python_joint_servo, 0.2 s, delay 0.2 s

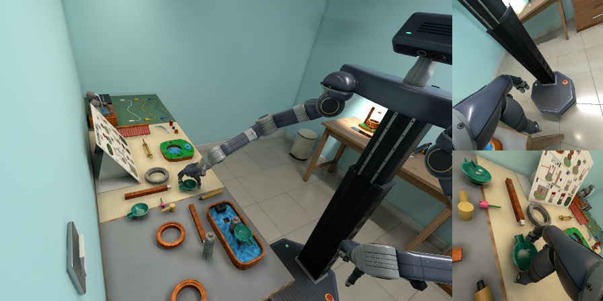R joints 56 50 -88 52 19 -48 68, 568 -451 29, 0 1 -100, 71 -71 0, 82, tips 15 -2 124, 24 95 125, 7 95 126, -10 40 66, -21 39 60. L joints 66 57 -101 97 91 -100 -111, 294 213 151, -2 0 -100, 85 52 -1, 80, tips 15 1 124, 24 -94 126, 7 -94 126, -10 -40 66, -21 -39 59. Torso joints 691. Base. Camera 904 294 789, -48 -69 -55, -86 49 14
right.servo_j([0.972, 0.878, -1.536, 0.911, 0.335, -0.830, 1.188])
right.gripper.move(0.082)
right.move_thumb(0.015, -0.002, 0.124)
right.move_index(0.024, 0.095, 0.125)
right.move_middle(0.007, 0.095, 0.126)
right.move_ring(-0.010, 0.040, 0.066)
right.move_little(-0.021, 0.039, 0.060)
left.servo_j([1.146, 1.000, -1.756, 1.697, 1.586, -1.741, -1.930])
left.gripper.move(0.080)
left.move_thumb(0.015, 0.001, 0.124)
left.move_index(0.024, -0.094, 0.126)
left.move_middle(0.007, -0.094, 0.126)
left.move_ring(-0.010, -0.040, 0.066)
left.move_little(-0.021, -0.039, 0.059)
torso.move(0.691)
base.move(0.000, 0.000, 0.000)

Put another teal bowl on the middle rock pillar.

right.servo_j([0.975, 0.876, -1.538, 0.913, 0.331, -0.828, 1.190])
right.gripper.move(0.073)
right.move_thumb(0.015, 0.002, 0.124)
right.move_index(0.024, 0.090, 0.125)
right.move_middle(0.007, 0.091, 0.126)
right.move_ring(-0.010, 0.041, 0.066)
left.move_index(0.024, -0.093, 0.126)
